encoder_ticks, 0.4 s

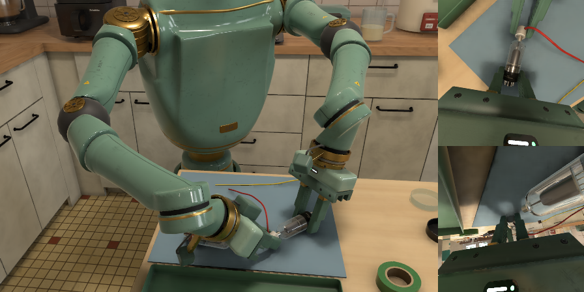R joints 79 37 -71 60 146 -88 123, 609 -179 16, -4 75 -66, -100 -6 -1, 17. L joints 101 -11 -109 39 138 -78 160, 604 -92 15, 1 -27 -96, -100 -6 1, 29. Torso joints 255. Camera 1011 -487 484, -77 41 -49, 48 88 -2
2942,2472,1242,2731,3707,1049,3451,17,3198,1926,804,2494,3616,1163,3872,29,255

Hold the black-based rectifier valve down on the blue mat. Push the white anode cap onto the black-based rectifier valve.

2938,2463,1243,2739,3709,1059,3452,0,3195,1910,805,2479,3616,1169,3876,1,255
